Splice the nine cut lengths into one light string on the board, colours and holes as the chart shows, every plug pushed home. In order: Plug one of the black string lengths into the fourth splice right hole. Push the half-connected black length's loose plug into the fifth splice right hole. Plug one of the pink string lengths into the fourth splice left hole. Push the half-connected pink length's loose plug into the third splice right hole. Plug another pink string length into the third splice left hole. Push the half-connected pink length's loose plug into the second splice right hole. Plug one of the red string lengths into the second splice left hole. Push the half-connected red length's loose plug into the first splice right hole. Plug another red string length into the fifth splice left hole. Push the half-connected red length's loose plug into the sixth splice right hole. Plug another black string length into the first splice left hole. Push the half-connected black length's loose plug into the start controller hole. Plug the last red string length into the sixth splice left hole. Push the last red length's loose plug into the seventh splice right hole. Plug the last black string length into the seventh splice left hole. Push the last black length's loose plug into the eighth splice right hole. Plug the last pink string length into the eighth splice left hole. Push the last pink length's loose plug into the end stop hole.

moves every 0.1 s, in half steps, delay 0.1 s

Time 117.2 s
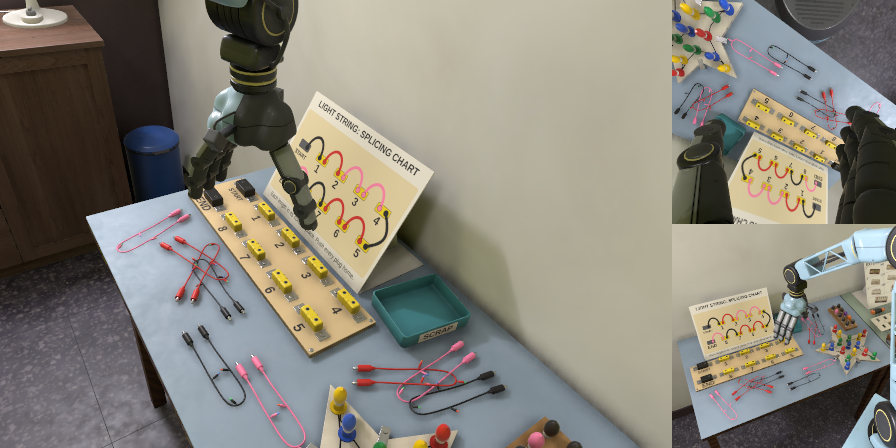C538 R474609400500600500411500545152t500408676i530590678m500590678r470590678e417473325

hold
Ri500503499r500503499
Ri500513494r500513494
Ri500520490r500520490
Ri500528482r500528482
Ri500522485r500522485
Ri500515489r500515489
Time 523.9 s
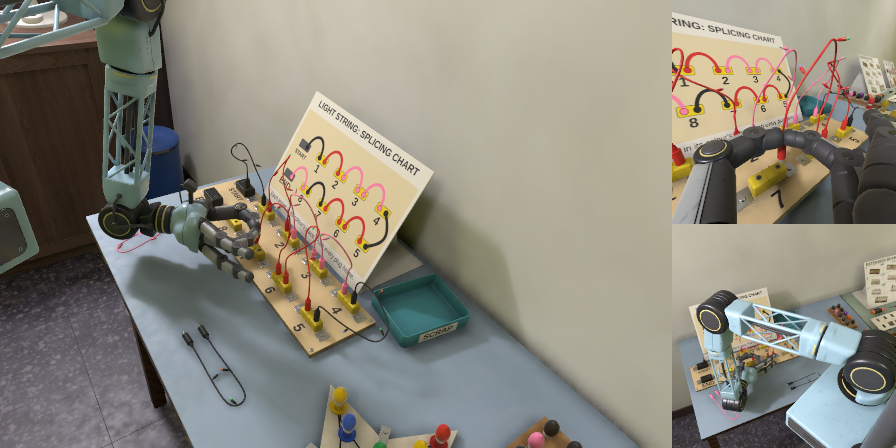C538 R469665448600503495495499400000t500489660i530609669m500507662r470609669e417548456

R504508501
R505510503
R505510503
R504510501
R506510501
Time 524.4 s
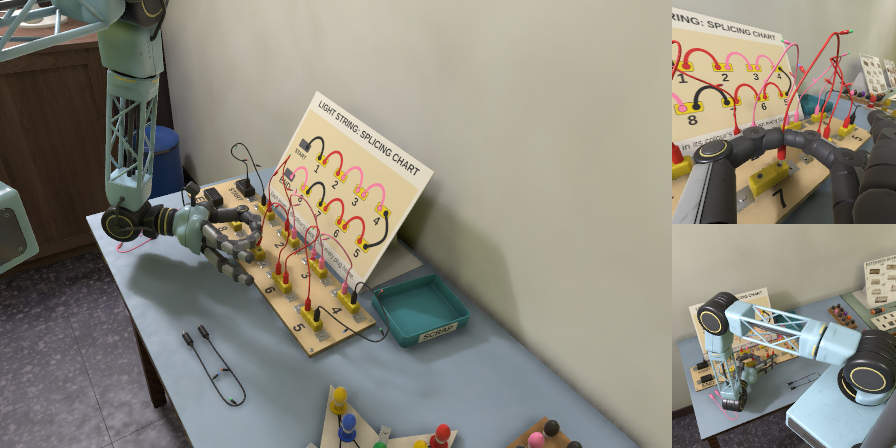C538 R470667448600503495495499400000t500489660i530612666m500507662r470612667e417550456

R507510503
R504508501
R504504499
R504504499
R504504501
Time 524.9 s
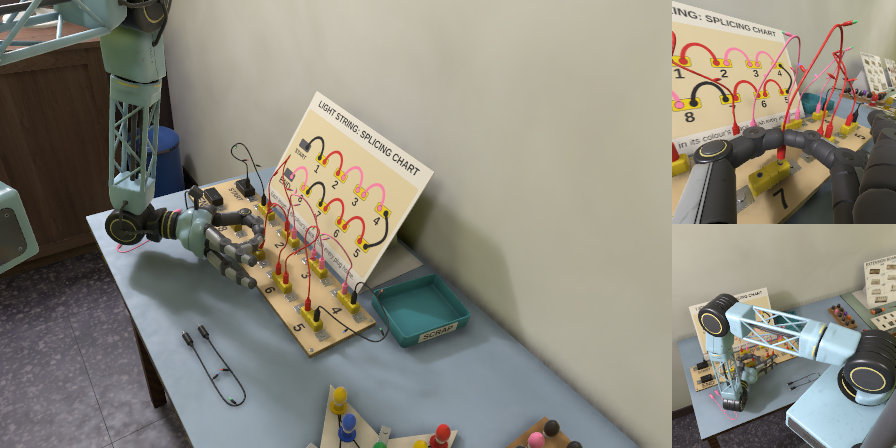C538 R471669449600503495495499400000t500489660i530612666m500507662r470612667e418552455

R504506501
R504506499i500499501m500490494r500499501
R500500500t500507495m500489493
Rt500508495m500488493
Rm500488492
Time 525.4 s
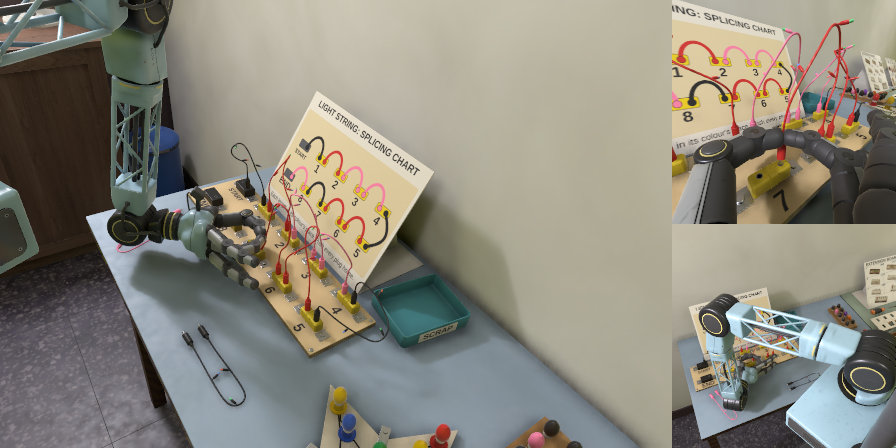C538 R472669449600504495495499400000t500489660i530611667m500507662r470611667e418552455

Rt500509494i500499501m500487492r500499501
Ri500498501m500486491r500498501
hold
R498500498t500510494i500496503m500485491r500496503
R494500499t500508495i500493504m500488493r500492505
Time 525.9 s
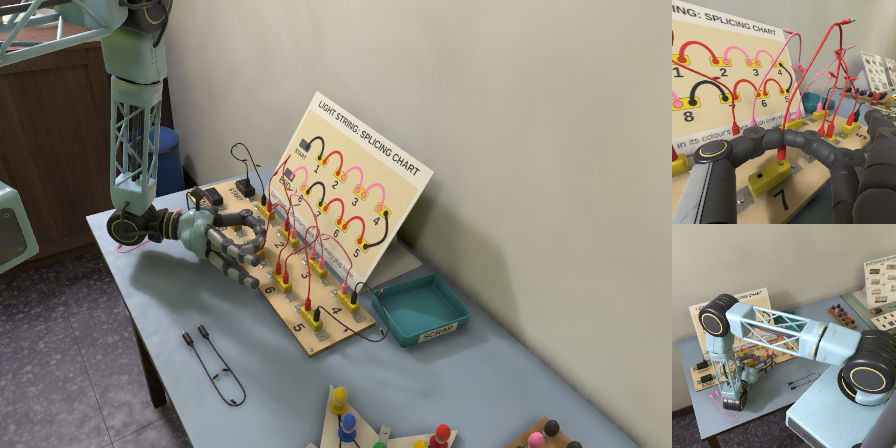C538 R472669449600503495495499400000t500489660i530609669m500507662r470609669e418552455

R492502500t500507495i500492505m500489493r500492505
R490504500t500506496i500492504m500492495
R485504499i500497502r500498501
Ri500501500
Ri500500501m500491495r500499500
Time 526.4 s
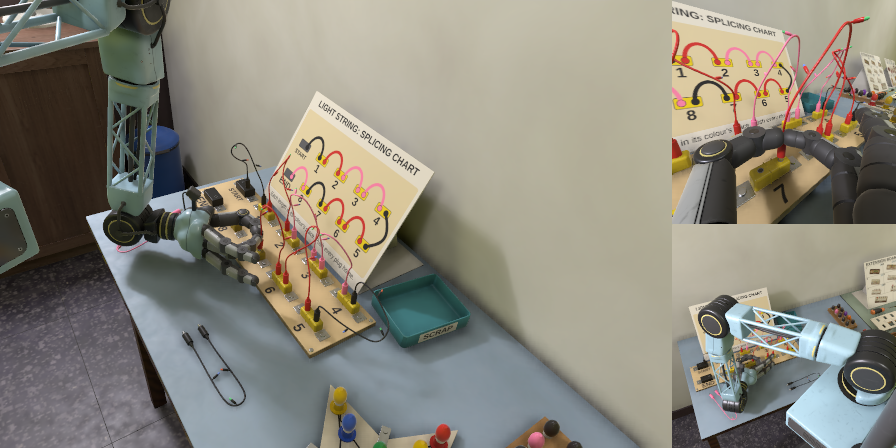C538 R469669449600503495495500400000t500489660i530601673m500507662r470601673e417553456

R496504499r500499500
Rt500506496i500499500m500492495
Rt500505496i500503498r500502499
Rr500504498
Ri500504497r500505498
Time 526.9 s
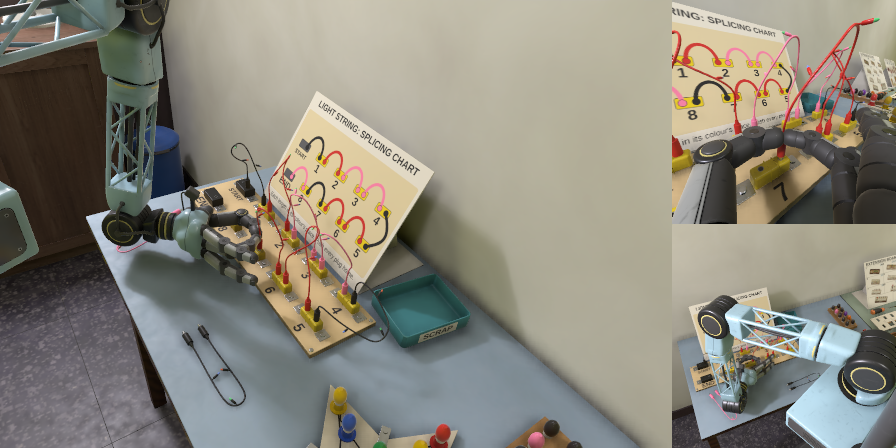C538 R469669449600503495495500400000t500488660i530602673m500507662r470601673e417553456

Rt500507495i500504497m500490494r500506497
R498508500t500510493i500504497m500485490r500505497
R498512500t500511493i500504498m500484490
R498514498m500484489
R496516499t500512492m500483489
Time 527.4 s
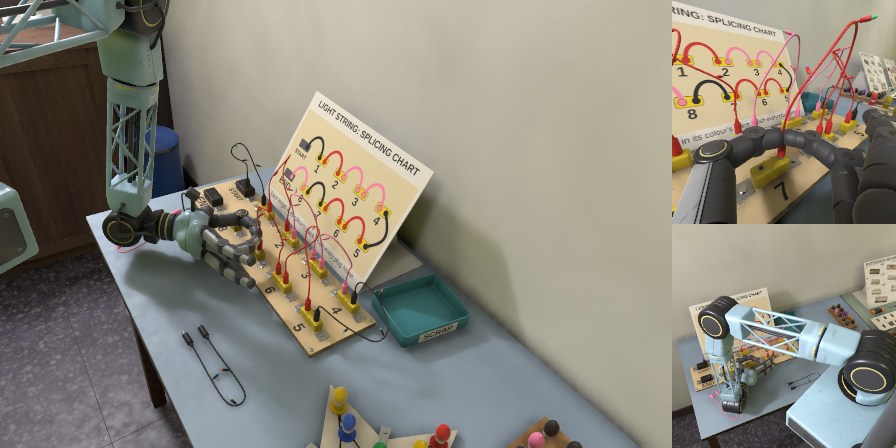C538 R469670449600503495495500400000t500488660i530608669m500507662r470608669e417553456

R496516499m500482488
R498514498i500499500m500481488
R498516498t500513491i500499501m500481487r500499501
R500500500500500500500
R500500498498500502500i500498501m500479486r500498501
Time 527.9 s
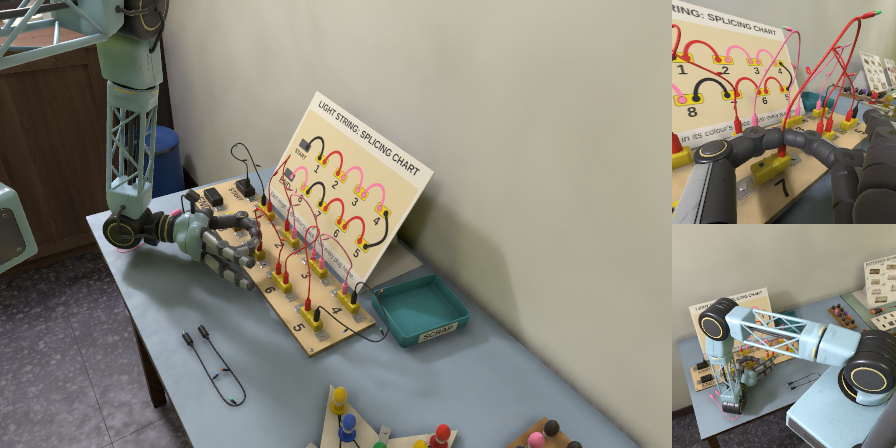C538 R469671449600502495495500400000t500488660i530608669m500508662r470608669e416555456

Rt500514490m500479485r500498501
R498500498500500502500
Rt500515489i500498501m500477484r500498501
hold
Rt500516489i500497502m500476483r500497502
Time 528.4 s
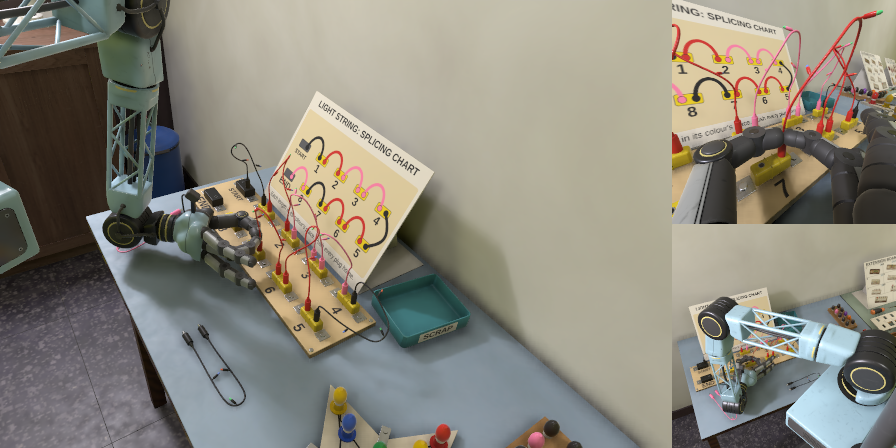C538 R469671449600503495495500400000t500489660i530605671m500508662r470606671e416554456

R498500498t500514490i500500501m500479485r500499500
Rt500504494i500509495m500492491r500509495
Rt500494497i500516489m500506496r500516489
Rt500490499i500518486m500512498r500517488
R498502498t500489499i500511491m500513499
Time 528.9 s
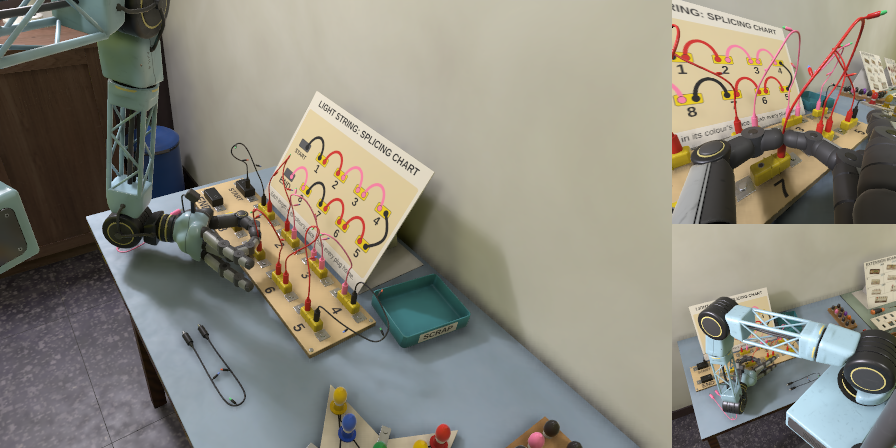C538 R469671449600503495495500400000t500487658i530615665m500509659r470615665e416554456

Rt500492500i500507494m500509501r500507494
Rt500497500m500503501
hold
hold
hold
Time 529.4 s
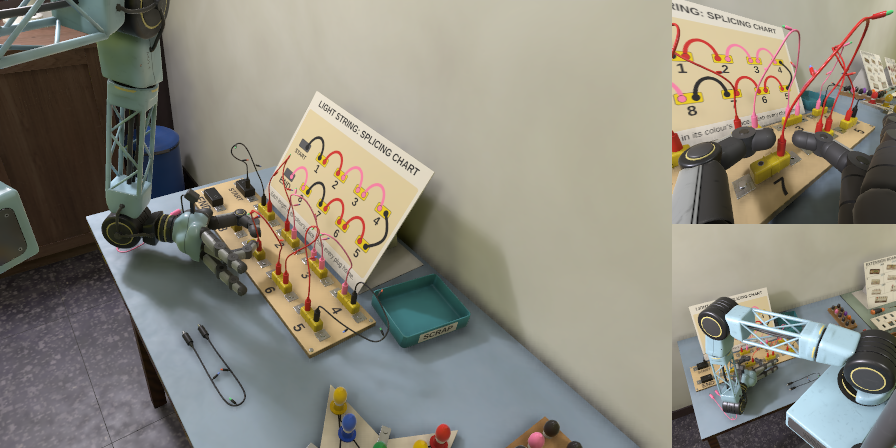C538 R469671449600503495495500400018t500478658i530624657m500520660r470624657e416554456

R498498500
R494494499
R488490501
R480488500
R476480501
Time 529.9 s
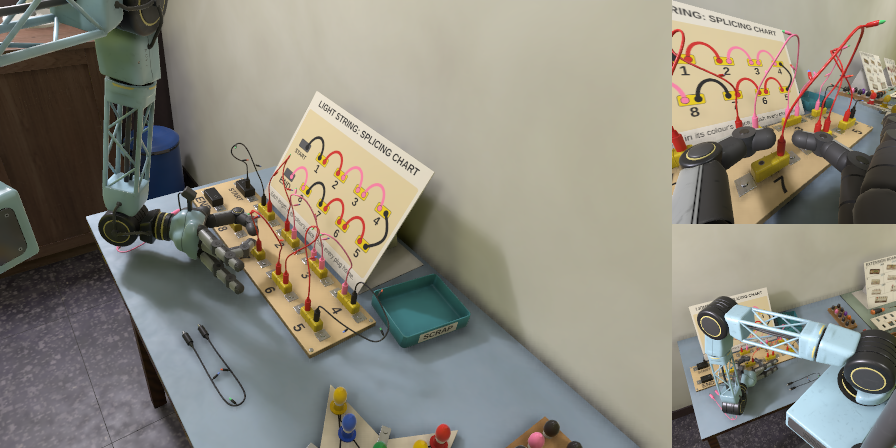C538 R467670449600503495495500400018t500478658i530624657m500520660r470624657e416553456

R474466502
R474454502
R474444502
R482454500e449448509
R492478500
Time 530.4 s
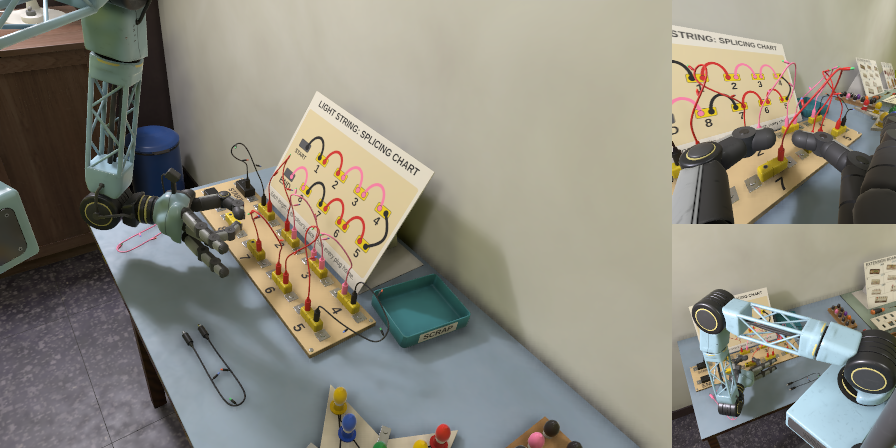C538 R460658449600504496496499400018t500478658i530624657m500520660r470624657e413543457

hold
hold
hold
hold
hold
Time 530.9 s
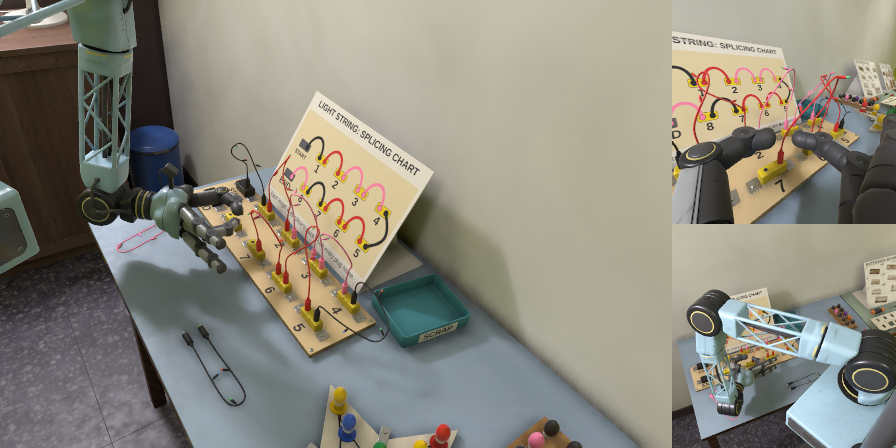C538 R459657449600503495495500400018t500478658i530624657m500520660r470624657e407540458

R500500500
hold
hold
hold
R470500464508502519500
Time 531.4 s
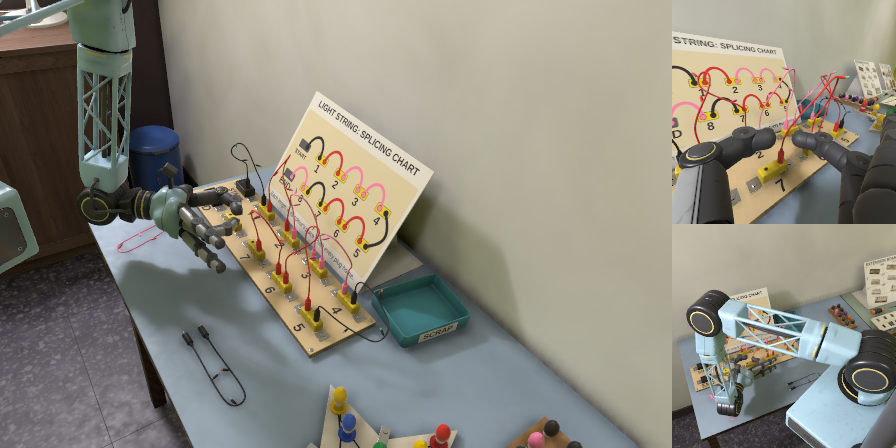C538 R459657449600503495495500400018t500478658i530624657m500520660r470624657e407540458

R442502429516504535500
R439502415519504543500
R449504417518506547500
R462506420519510549500
R475508420519514551500
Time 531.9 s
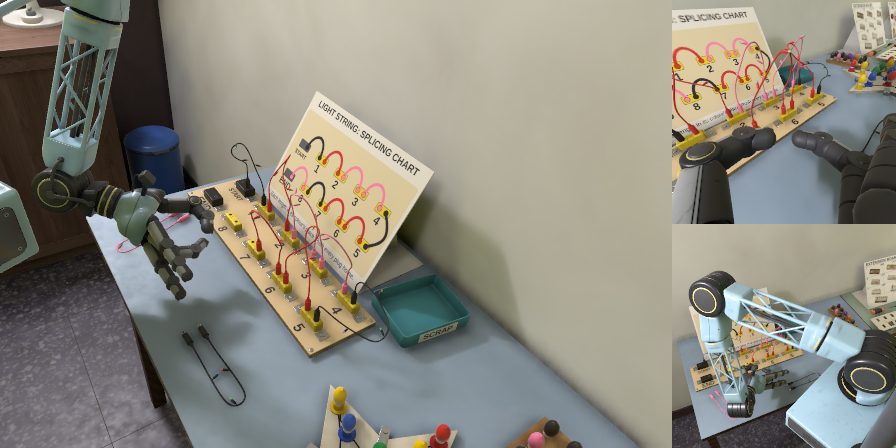C538 R446659431593537495490513401018t500478658i530624657m500520660r470624657e413526455

R486510423517516552500
R495510428515516552500e600426444
R497508431515516550500e607430434
R498508433512518548500e597434430
R500510434513520550500e572426433
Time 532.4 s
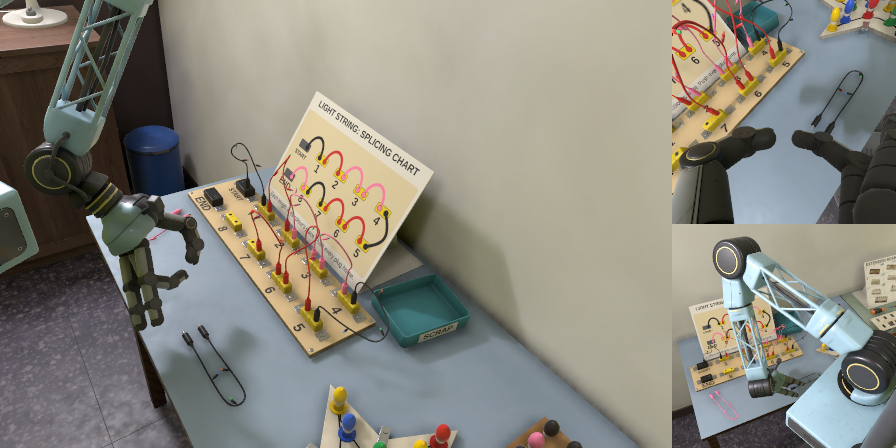C538 R442662411566574493469520407018t500478658i530624657m500520660r470624657e438508443

R502512432512520555500e561422430
R508510435510522555500e570426417
R523510446506524556500e578432406
R537512461503524553500e583444400
R548516477502520549500e586464398
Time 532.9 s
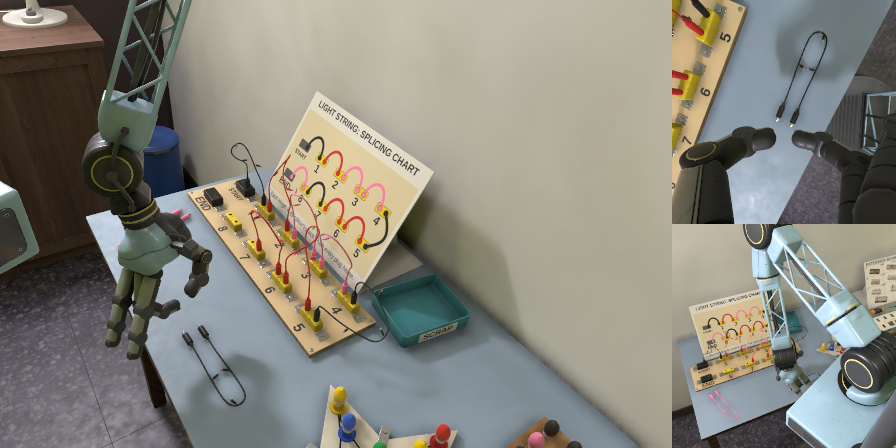C538 R444666396524597493443507418018t500478658i530624657m500520660r470624657e456490423

R553522491501518543500e581488409
R549534498501514533500e570514436
R535538501501510522500
R519524502501506512500
R506508501
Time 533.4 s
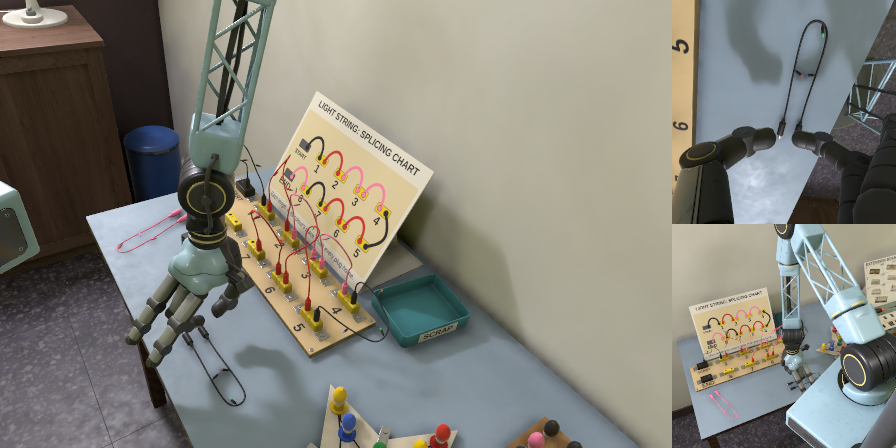C538 R454674394493599492433490426018t500478658i530624657m500520660r470624657e474490405

hold
hold
hold
hold
hold
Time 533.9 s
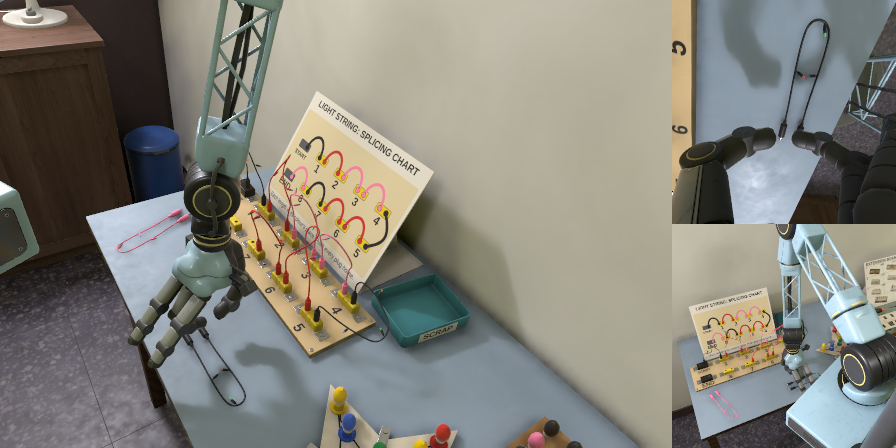C538 R454674394493599493433490427018t500478658i530624657m500520660r470624657e476491403

R496522493500498500500
R495544487
R496550489
R499542494
R499534496
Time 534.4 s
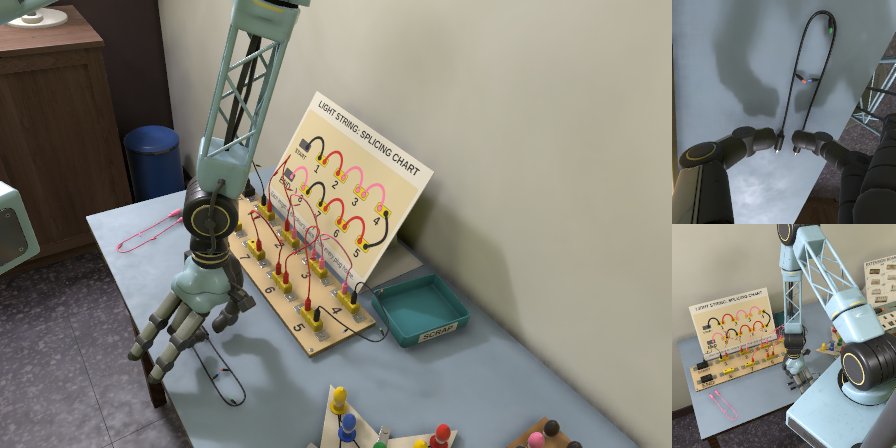C538 R453682392492599492433489426018t500478658i530624657m500520660r470624657e481499403

R500524498
R500512500
R498504500
hold
R498504500498498500500
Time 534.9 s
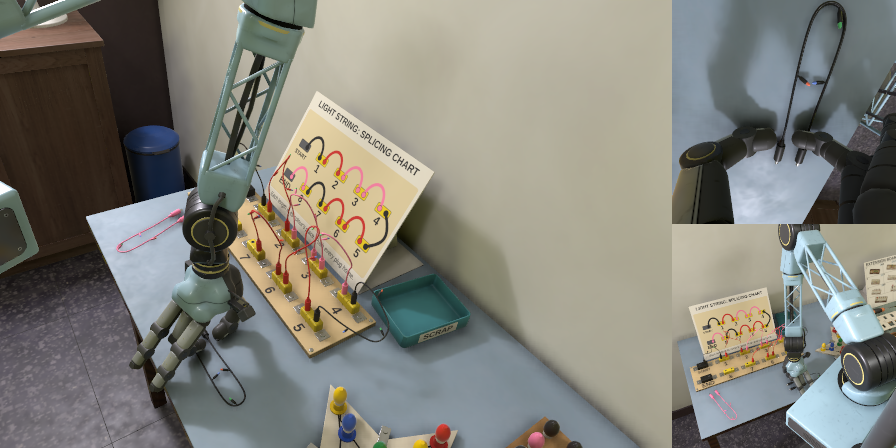C538 R453686392493599493433490426017t500479657i530624657m500520660r470624657e484505402

hold
hold
Rt500501502m500498500
Rt500505501m500495500
Rm500495500
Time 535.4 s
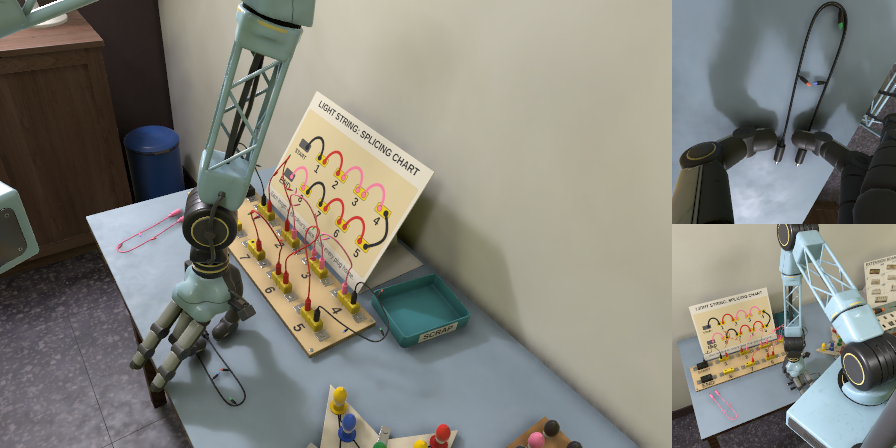C538 R453687392493599492434490426016t500479657i530624657m500519660r470624657e483505403

Rm500495500
Rt500503501m500495500
Rm500495500
Rt500502501m500495500
Rt500503501m500495500
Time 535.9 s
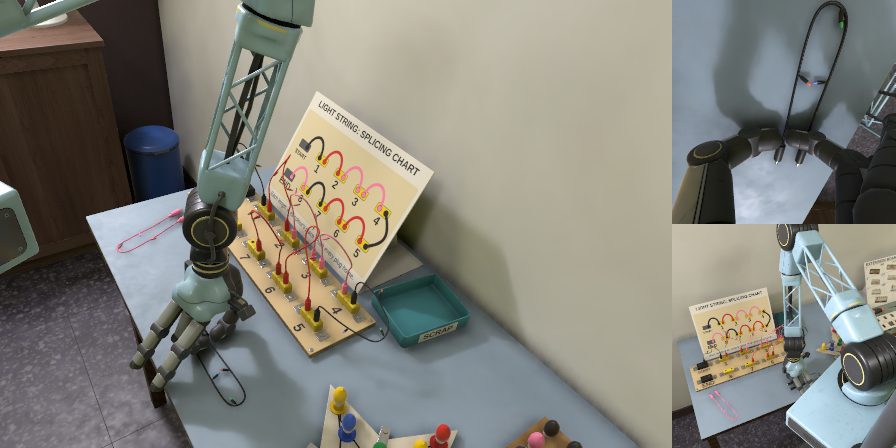C538 R453687392493599492434490426003t500485657i530624657m500511660r470624657e483505404

Rt500503501m500495500
Rt500503501m500494500
Rt500499501m500498499
Rt500502499i500498502m500494496r500498502
Ri500496504m500493496r500496503
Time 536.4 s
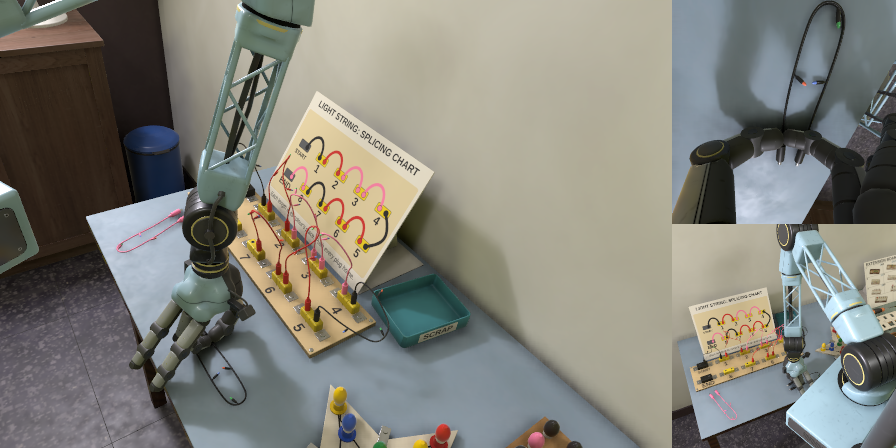C538 R453687392493599492434489426000t500487657i530624657m500507661r470624657e483505404

R500502500i500495504
Ri500497502r500497502
Rr500497503
Ri500498502
hold
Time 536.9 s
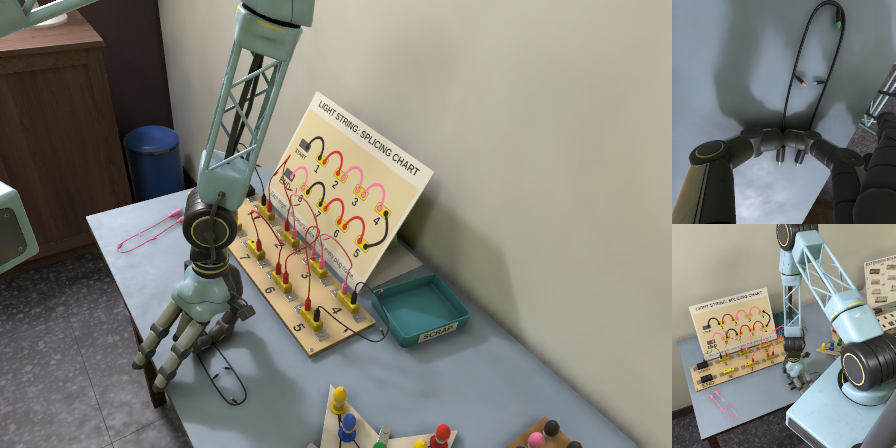C538 R453687392493599492434489426000t500487657i530620661m500507661r470620661e483505404

R500500500r500501499
R500490500i500499500
R500476500i500502498
R500460500i500501499r500502498
R500446498i500498502r500502498
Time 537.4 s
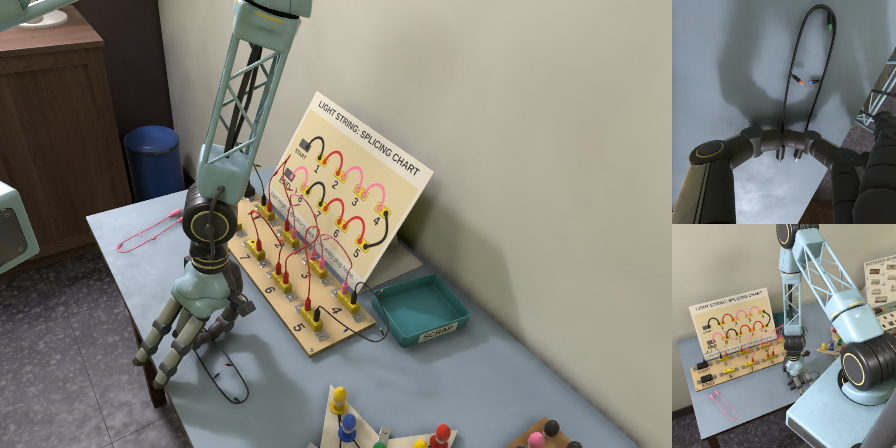C538 R453683392493599492434489426000t500487657i530618662m500507661r470618663e482502404

R500434498i500496503r500501499
R500434500
R500458500t500503499i500499500
R498486500i500499500
Rr500504497
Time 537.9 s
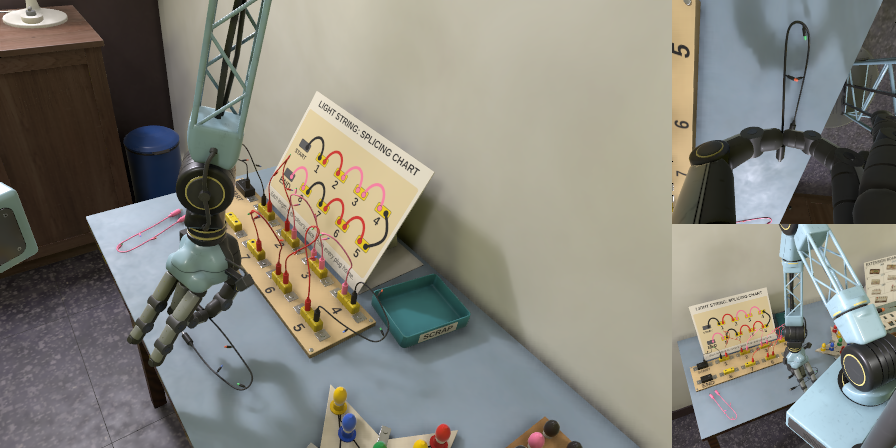C538 R453669392493599492434489426000t500487657i530615665m500507661r470615665e474486402

hold
Ri500499501r500503497
Rr500501499
R502500500
R502500500r500497502
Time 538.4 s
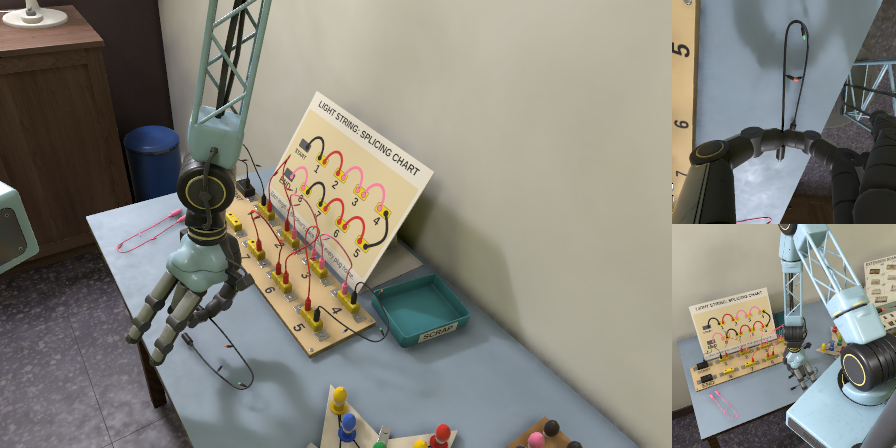C538 R453669392493599492434489426000t500487657i530614665m500507661r470618663e474486402

R502500500
hold
Rr500497502
Rr500498501
hold
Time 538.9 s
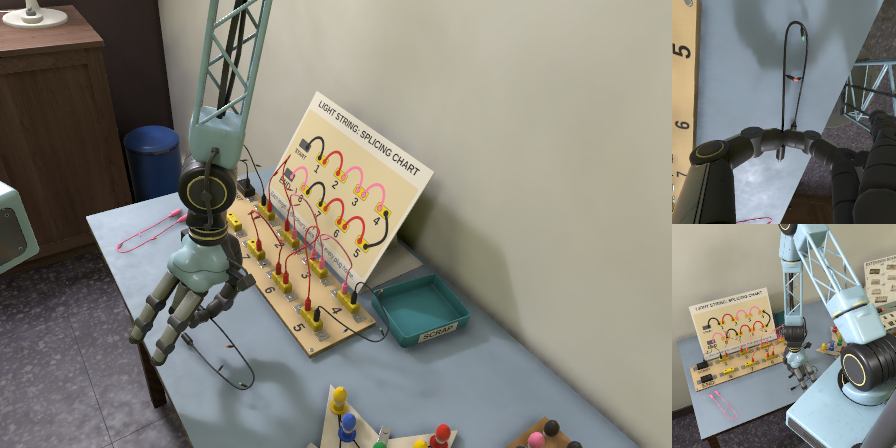C538 R453669392493599492434489426000t500487657i530613666m500507661r470614665e474486402

hold
hold
hold
hold
hold
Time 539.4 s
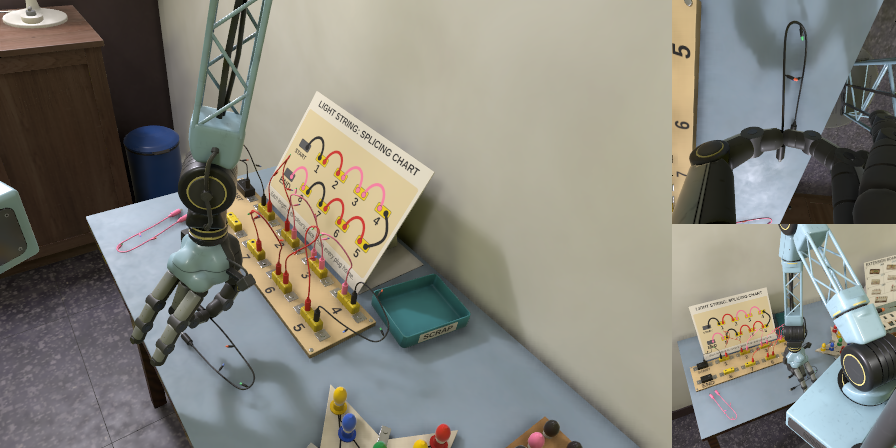C538 R453669392493599492434489426000t500487657i530613666m500507661r470613666e474486402

hold
hold
hold
hold
hold
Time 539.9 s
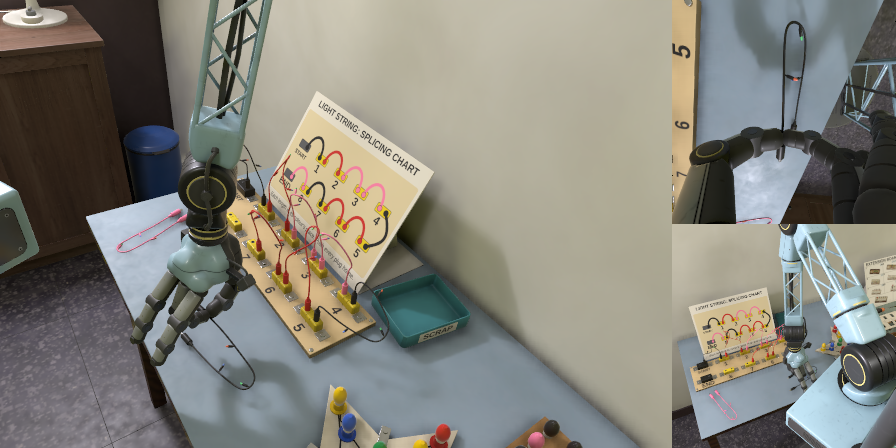C538 R453669392493599492434489426000t500487657i530613666m500507661r470613666e474486402

hold
hold
Re511502485
hold
Re515502483
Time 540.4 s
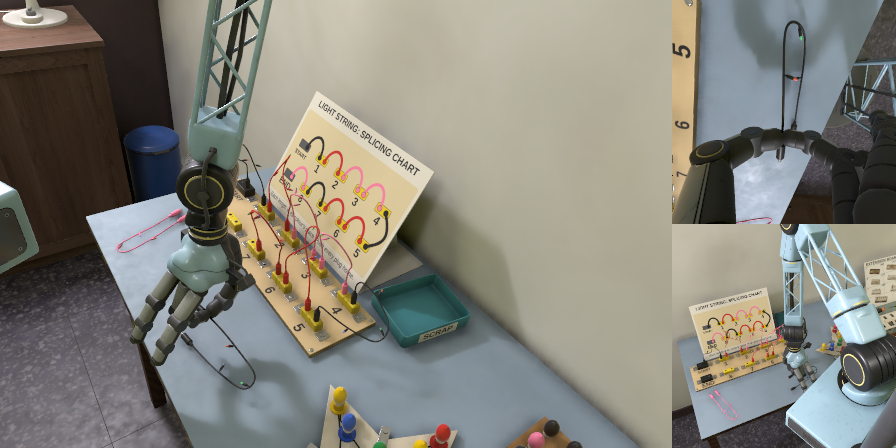C538 R453669392493599492434489426000t500487657i530613666m500507661r470613666e475486401

hold
Re516504480
hold
Re519504475
hold
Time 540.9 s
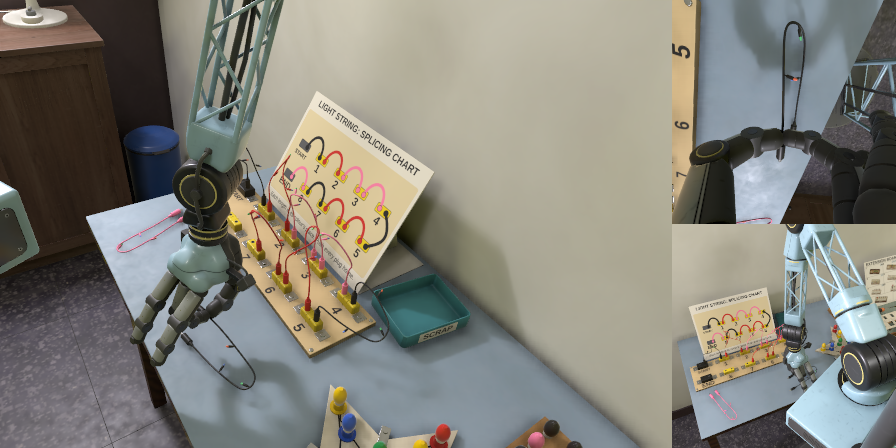C538 R453669392493599492434489426000t500487657i530613666m500507661r470613666e478486397

Re522506471
Re525508464
Re525508464
Re523508466
Re527510462
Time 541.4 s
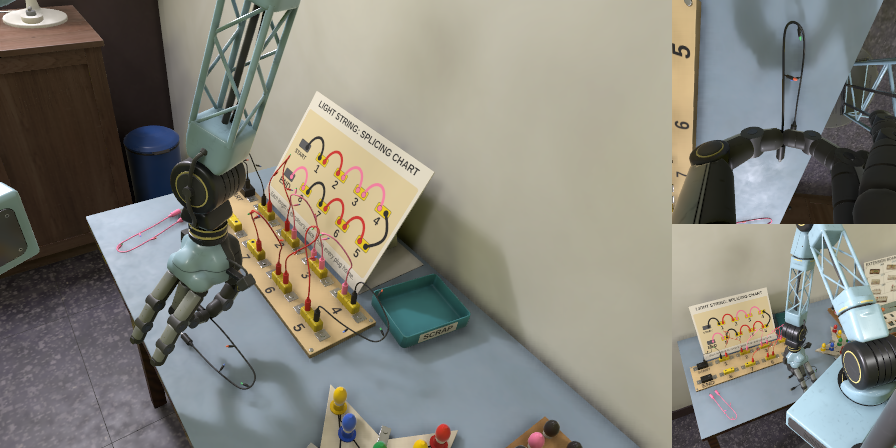C538 R453669392493599492434489426000t500487657i530613666m500507661r470613666e484488389

Re530514457
R500496500e529510453
R500466500502502500500e509476449
R500430500e474430465
R500414498e442402488
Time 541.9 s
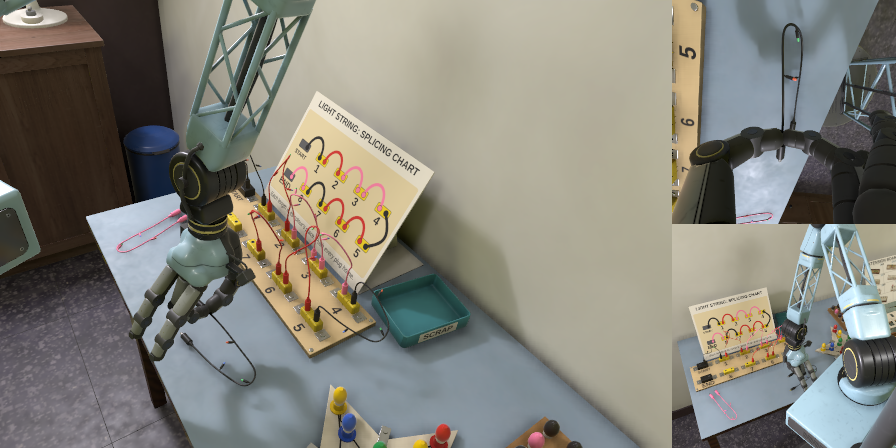C538 R454664392493599492433490426000t500487657i530613666m500507661r470613666e489488378

R498414500r500501500e428400499
R501416504i500501500r500501499e430408486
R505408505498498498500i500502499r500502499e440412458
R508400507497498497500e448416429
R513396514498498492500i500501499r500502498e445420424
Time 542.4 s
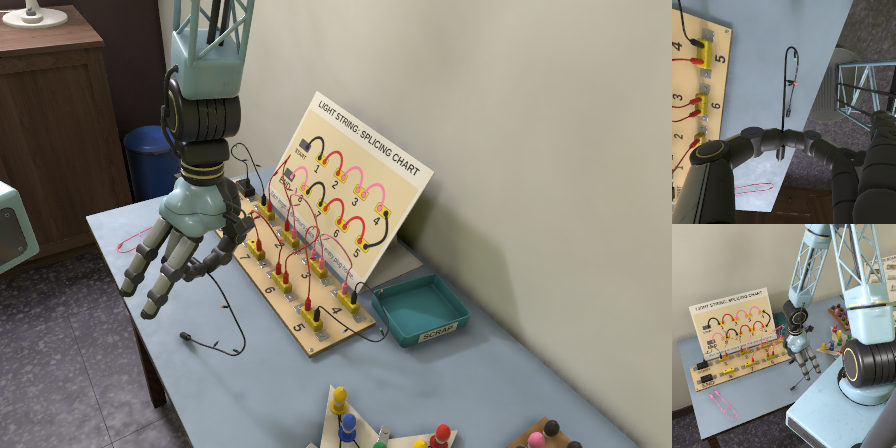C538 R454636393495600492434491426000t500487657i530615665m500507661r470615665e469457367

R519398521497496488500r500501499e437426434
R522398526495494487500i500502499e427432448
R527398529495494485500r500502499
R529398529495494485500
R529398529495494485500i500502498
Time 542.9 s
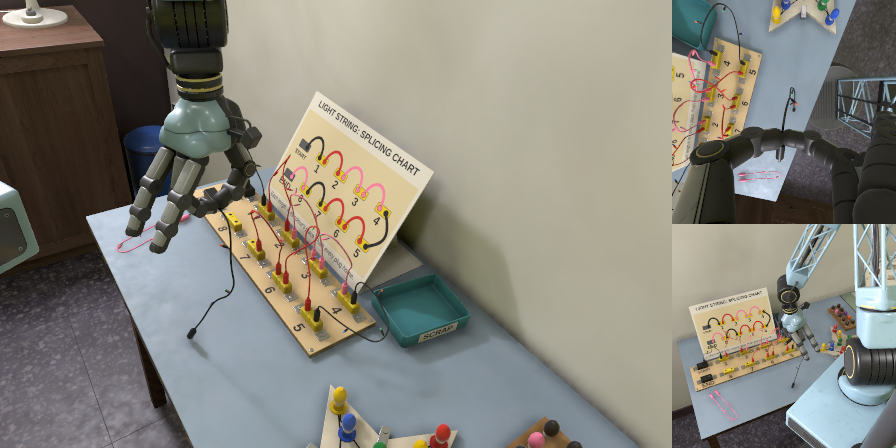C538 R460611399508599489436496423000t500487657i530617663m500507661r470617663e453441356

R525404531494494481500i500503497
R519414531493494477500
R510434528490492473500i500499501
R502454526487490468500
R493474524487490466500
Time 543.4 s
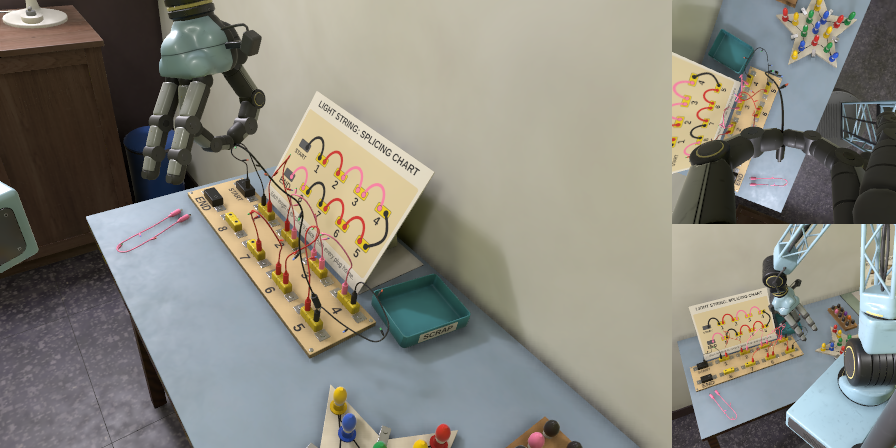C538 R465589406528594483442503419000t500487657i530619662m500507661r470617663e430429353

R488490521487490466500i500499500
R485498517487490466500i500501499
R485500517486490464500i500501499
R483504518484490463500i500499500
R482504520482490463500i500499501e529546598
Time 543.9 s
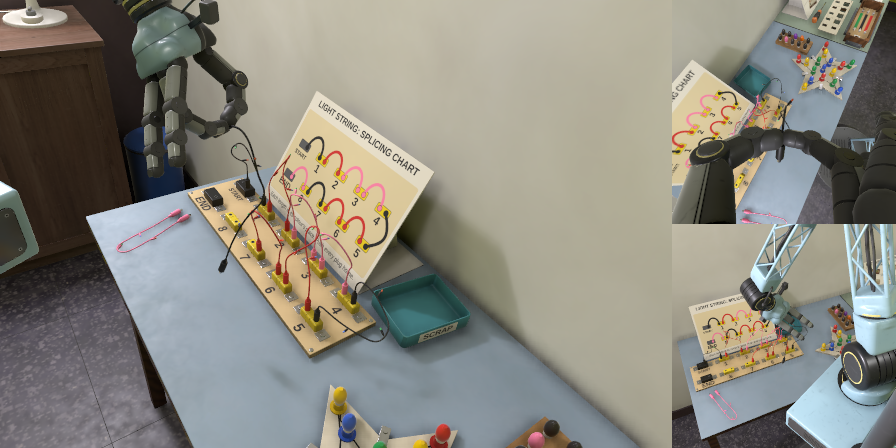C538 R462586411561576475453509412000t500487657i530618663m500507661r470617663e429433372

R481508518482490463500
R479510515482492463500
R474514514481492461500
R472524510482492463500
R467534501483494467500
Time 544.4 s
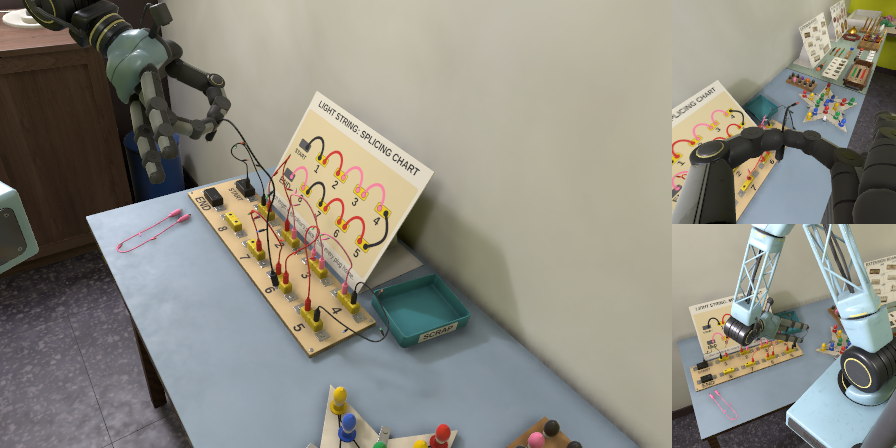C538 R457588414582550471463508408000t500487657i530617663m500507661r470617663e432446395

R464538493484496471500
R461546488486496474500
R458554485487498478500e478612609
R457558481488498480500e474616600
R461562480490498482500
